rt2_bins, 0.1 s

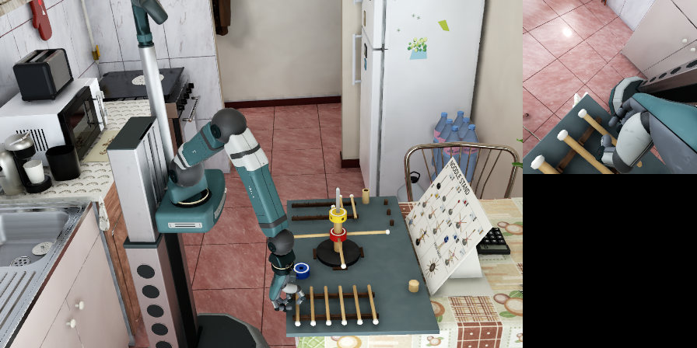R 421 -293 48, 60 3 -80, -80 -4 -60, 8, tips 17 30 106, 18 63 108, 7 43 75. Base. Camera 531 -1474 1192, -13 86 -50, 99 11 -8

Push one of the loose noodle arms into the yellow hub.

0 129 128 123 128 128 129 232 128 128 128 128 128 128 128 128 128 128 128 128
